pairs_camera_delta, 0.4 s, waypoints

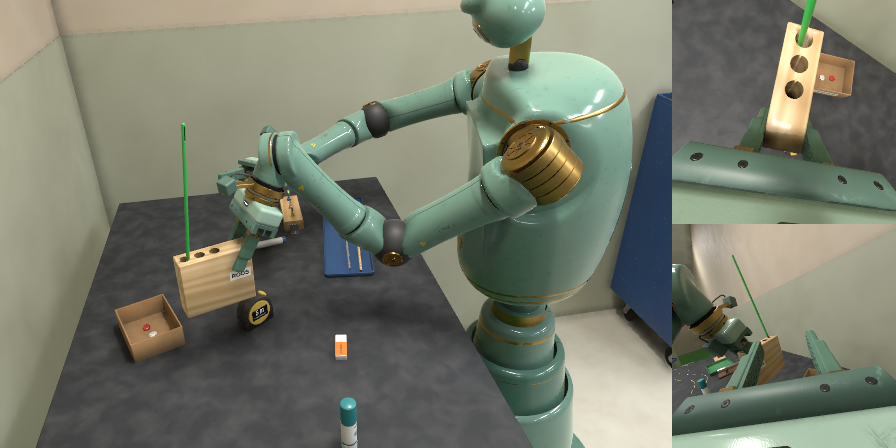R -204 -88 1181, -50 25 -83, -87 -21 45, 56. L -184 63 1047, -42 88 21, -49 -42 76, 40. Base. Camera 752, -3 -87 -48

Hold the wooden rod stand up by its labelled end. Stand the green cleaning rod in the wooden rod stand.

R: position x=+0 y=+0 z=+0 rotation rx=+0.0 ry=-0.1 rz=+0.1 | L: position x=+0 y=+7 z=-7 rotation rx=-0.7 ry=-20.2 rz=-11.7 grip=-39 | base forward=+0 left=+0 turn_left=+0.0
